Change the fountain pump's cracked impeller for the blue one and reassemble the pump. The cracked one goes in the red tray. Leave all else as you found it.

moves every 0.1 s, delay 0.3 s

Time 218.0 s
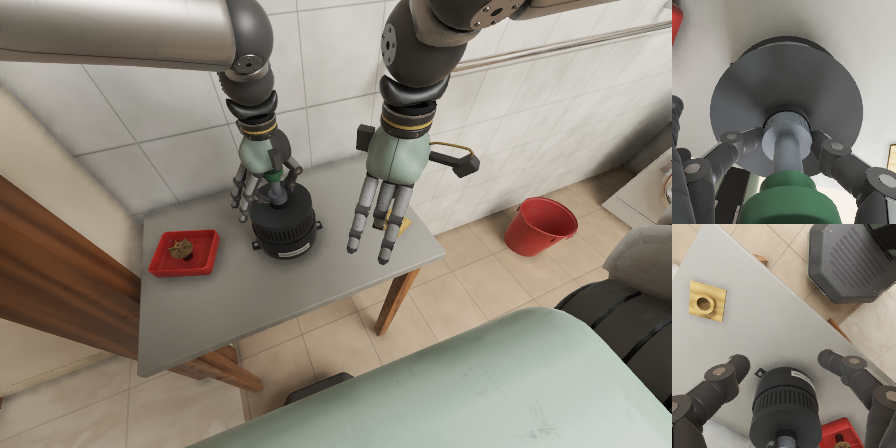C553 R520580321500600500461500408054t500463644i523603629m500535646r477602629e593497310 L468599346500600500582500557029t500527644i523417643m500480646r477417643e426503285

L499499499500508500500
L500499499501515500500i500503501r500502501
L500499499501518500500
L499499499500519499500
L500499499500515499500
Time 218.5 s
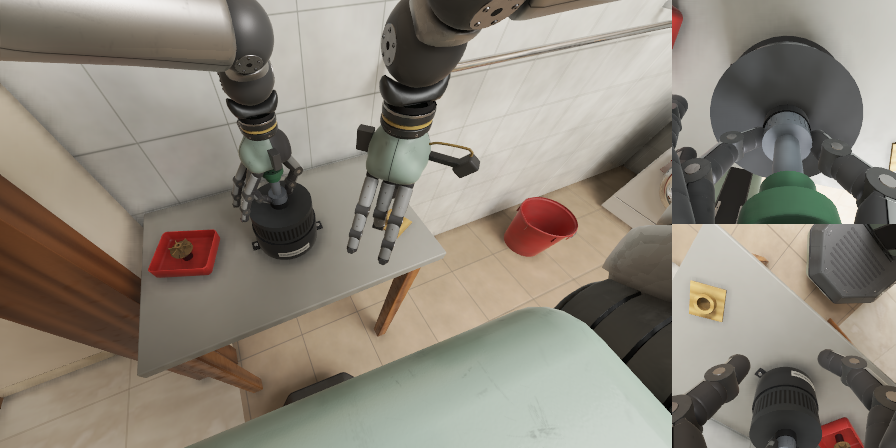C553 R520580321500600500461500408054t500463644i523603629m500535646r477602629e593497310 L468599346500600500585500553029t500527644i523420644m500480646r477420644e426503285

L500499498500510500500
L499499499500497500500
hold
L499499499
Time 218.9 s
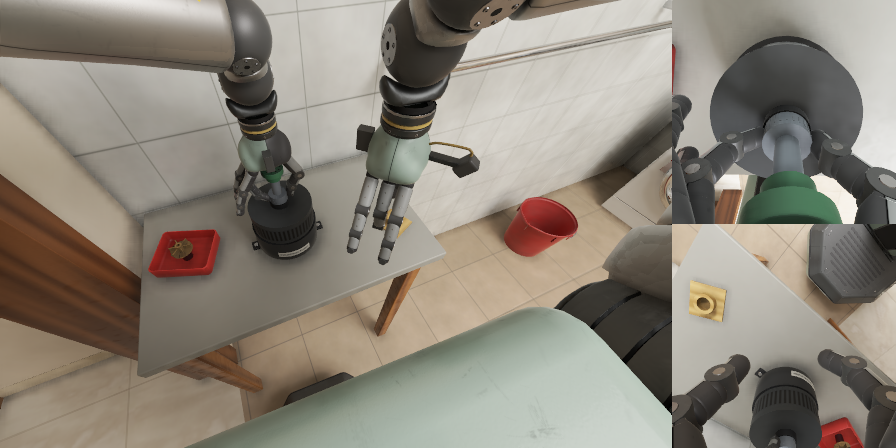C553 R520580321500600500462500408054t500463644i523603629m500535646r477602629e593497310 L468599346500600500595500531030t500527644i523422645m500479646r477421645e427501284

hold
hold
Lt500480493m500530486r500501500
L499499499500500500500t500496499m500506499r500501500
